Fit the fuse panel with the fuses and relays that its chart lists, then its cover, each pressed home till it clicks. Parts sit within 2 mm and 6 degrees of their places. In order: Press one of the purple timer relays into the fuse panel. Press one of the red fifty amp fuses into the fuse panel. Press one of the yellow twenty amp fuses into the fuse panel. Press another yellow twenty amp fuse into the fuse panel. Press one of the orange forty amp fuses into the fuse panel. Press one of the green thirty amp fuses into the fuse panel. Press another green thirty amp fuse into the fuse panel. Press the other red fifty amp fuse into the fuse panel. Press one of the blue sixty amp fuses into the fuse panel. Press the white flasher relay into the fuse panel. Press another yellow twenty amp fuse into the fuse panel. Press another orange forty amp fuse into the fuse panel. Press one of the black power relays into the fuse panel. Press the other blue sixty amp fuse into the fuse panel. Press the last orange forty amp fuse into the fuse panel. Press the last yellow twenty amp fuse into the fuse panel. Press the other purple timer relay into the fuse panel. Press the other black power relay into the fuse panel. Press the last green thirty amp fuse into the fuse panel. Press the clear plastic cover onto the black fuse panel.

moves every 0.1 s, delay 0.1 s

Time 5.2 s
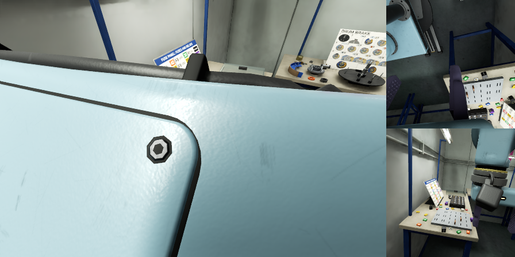C542 R460568267499600500413500549072e536523238 E530542

hold
B503500503
B509500510
B518500519
B528500529
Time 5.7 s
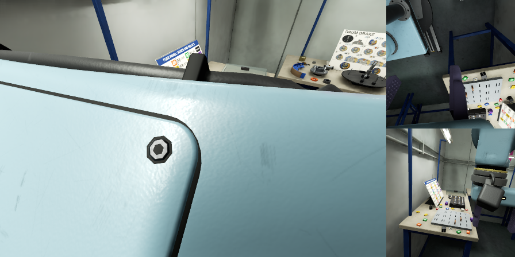C542 R460568267500600500413500549072e536523238 E530542

B537500538
B544499546
B551496553
B557494558
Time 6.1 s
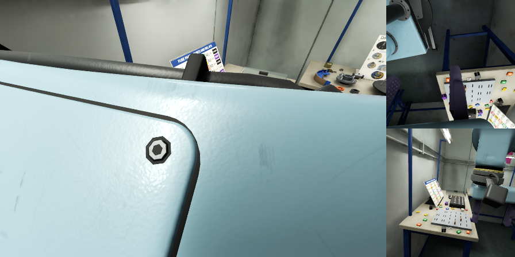C542 R460569267500600500413500549072e535523236 E530542

B561491562
B565487566
B565484567
B564480568
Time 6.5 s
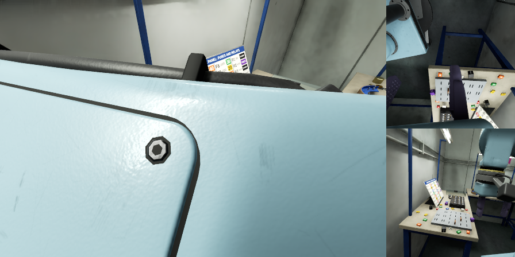C542 R460568267500600500413500549072e534523236 E530542

B562478566
B559476564
B552474560
B546474554
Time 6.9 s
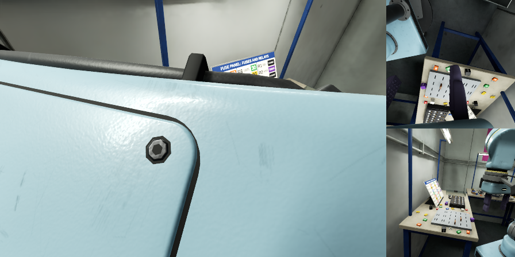C543 R460569267500600500413500549072e533523237 E530542

B539476547
B532479540
B525483533
B517487523
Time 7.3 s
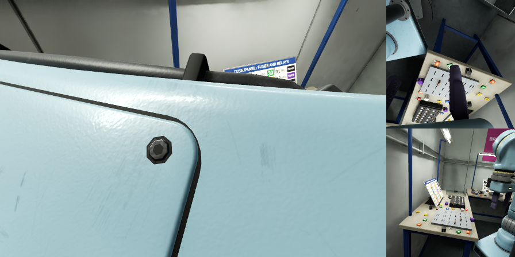C542 R460568267499600500413500549072e535523238 E530542

B509492513
hold
hold
hold
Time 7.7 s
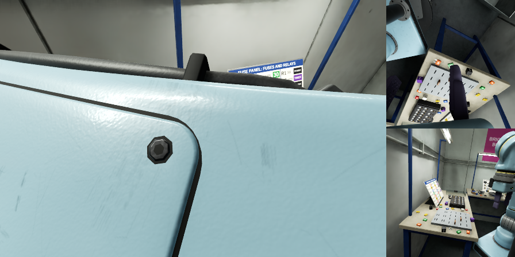C542 R460568267499600500413500549072e536523238 E530542

hold
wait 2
E500490
E500466
E500433
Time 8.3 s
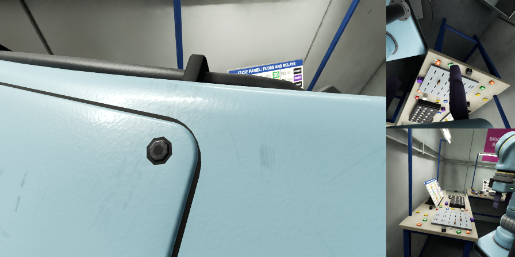C542 R460569267500600500413500549072e536523238 E530542

E484416
E437437
E403475
E422539
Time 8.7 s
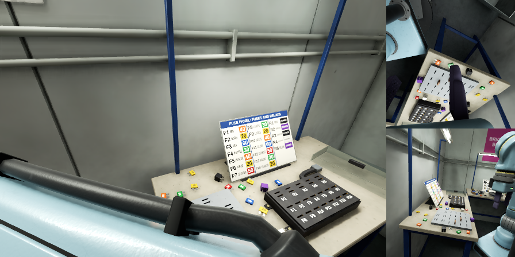C525 R457575263500600500409500542072e535530240 E525525

E456579
E485588
E495566
hold
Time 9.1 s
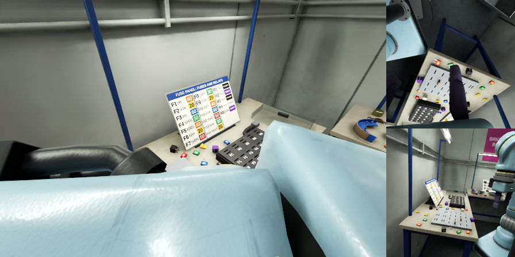C538 R449570251500600499401500517072e530525250 E510538

hold
hold
hold
hold
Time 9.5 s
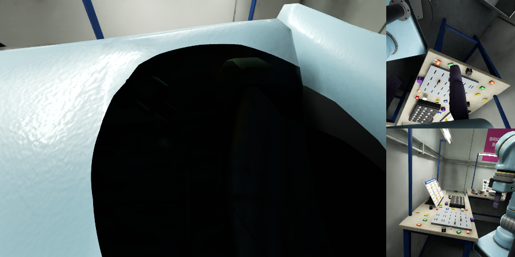C546 R449567252500600499401500516072e530522251 E509546

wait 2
R503499506501504499470
R508498514502510498500
R515500527504519496500
R520502538506527494500
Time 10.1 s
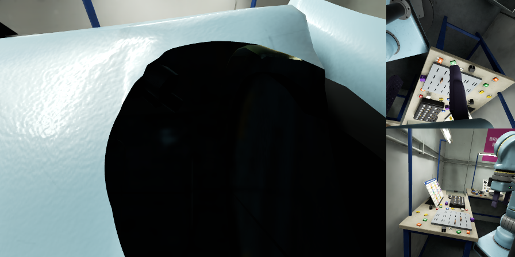C546 R451567255501600501403501523065e531522251 E509546

R524504545508532493500
R528506550509535492500
R529508552508537491500
R529509553508537490500
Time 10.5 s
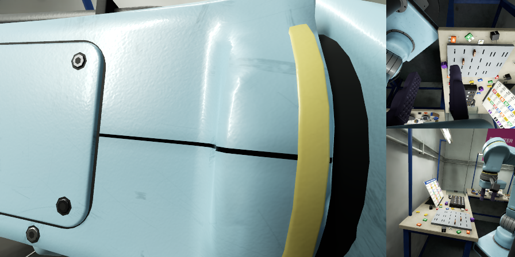C546 R461569274514599509424505565042e533521253 E509546

R529510552509534490500
R531510553509533490500
R531511554509531490500
R531512555509529490500
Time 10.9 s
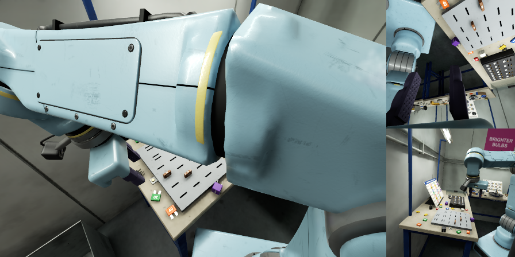C546 R474573297533594508470503595042e530522258 E509546

R532513556509528490500
R532513557509526490500e476509519
R531514557509523491500
R530516556509521492500
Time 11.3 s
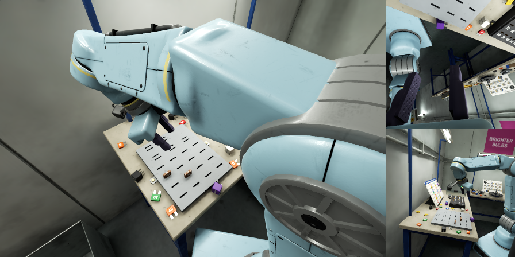C546 R488579322549587502512491599042e522525266 E509546

R531517557508520494500
R530518557508519496500
R530520557508519499500
R529522557507520502500
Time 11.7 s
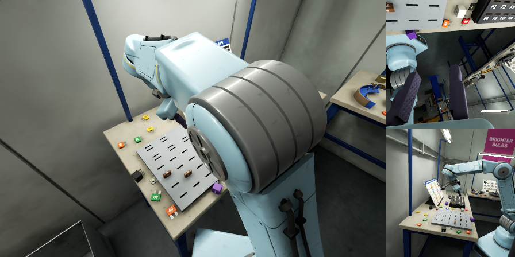C546 R502586347557582495541477588042e512532280 E509546

R528523556505521504500
R527525555504522507500
R525527554504523509500
R524529552503524511500
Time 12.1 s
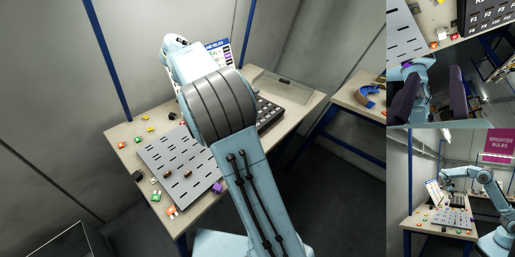C546 R514596371549585483569474567042e509544302 E509546

R523533551502525513500
R522535549501526513500
R518537543500524512500
R515538538500521511500
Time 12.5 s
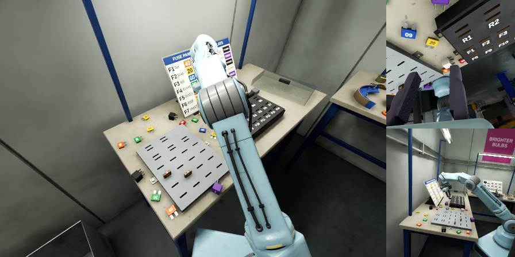C546 R525609394525592471593485534042e519564328 E509546

R511537530500517509500
R508538521498512507500
R503530512498507505500
R501520506498503502500
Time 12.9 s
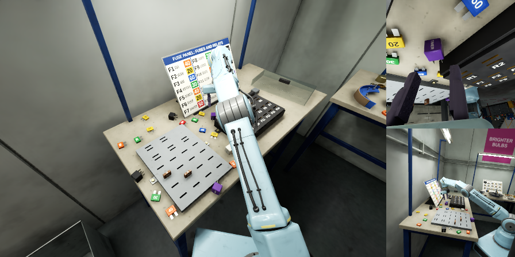C546 R531626407505593464600498508042e532585344 E509546

R499510502
hold
hold
R499500500
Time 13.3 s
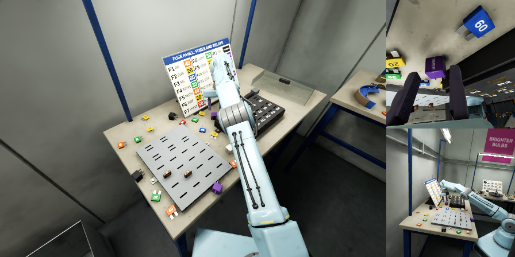C546 R531632408502593463600500505042e535592346 E509546

hold
hold
R499500497500504501500
R498500493500509501500
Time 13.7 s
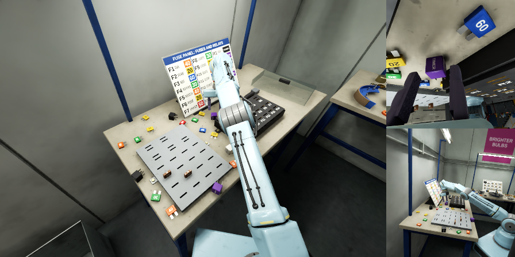C546 R531632408502593463600500505042e534592346 E509546

R497501490500512500500
R497503490500512499500
R497505491500509500500
R498507493500506500500
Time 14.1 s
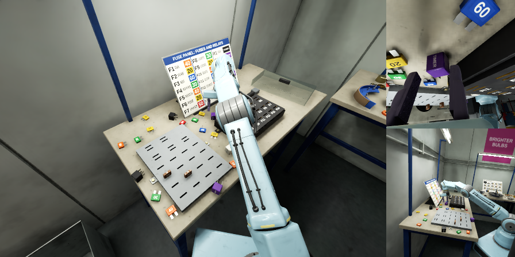C546 R530632405496593463599500489042e531583342 E509546

R499510496500503500500
R500511498
R500509498
R499506499
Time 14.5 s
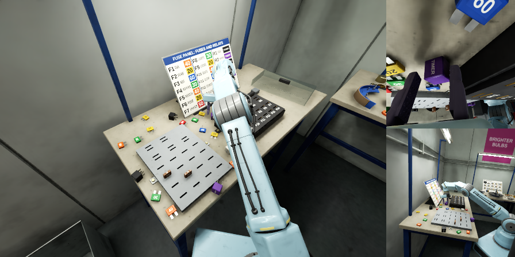C546 R529636402494593463599500484042e528580341 E509546

R499503500
hold
hold
R500500500500500500460
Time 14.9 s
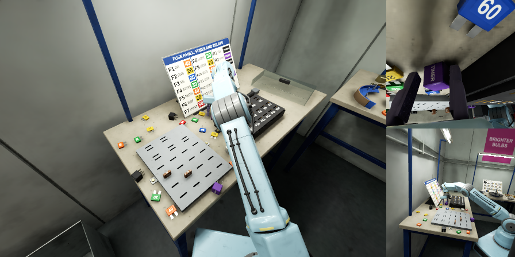C546 R529638402494593463599500484042e527580341 E509546

R500500500500500500460
R500500500500500500460
hold
hold
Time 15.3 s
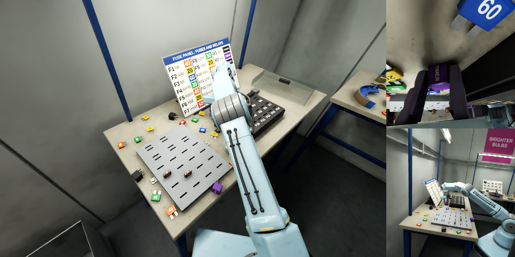C546 R529638402494593463599500484028e527580341 E509546

hold
hold
R500495500
R501489500
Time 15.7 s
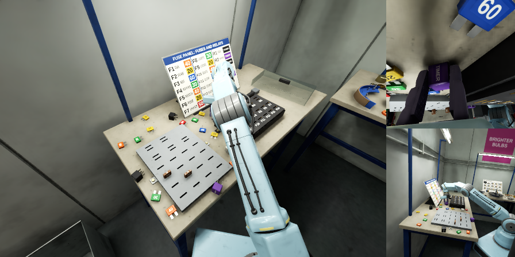C546 R529638402494593463599500484027e527580341 E509546

R503479500500495499500
R505470502501487498500
R509471503500475497500
R514480504497464495500
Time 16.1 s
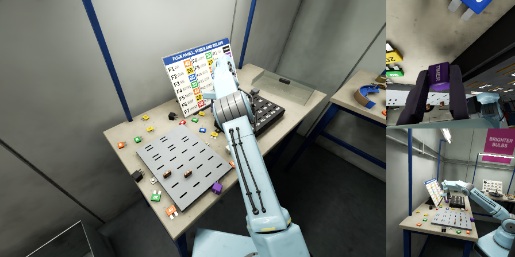C546 R530629402499593464600499493027e529578340 E509546

R516488505494460494500
R517491505492459495500
R517492505489458495500
R517493505487458495500
